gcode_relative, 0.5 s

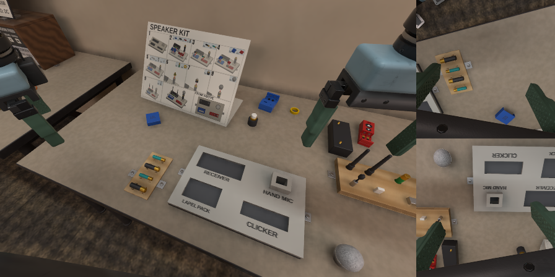R 396 -172 292, 0 0 -100, 0 100 0, 110. L 420 360 240, -1 0 -100, 66 75 -1, 110. Base. Camera 206 10 483, 66 9 -75, 13 -99 0

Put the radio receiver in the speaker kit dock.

M100 (base) 53.7 -31.3 15.9
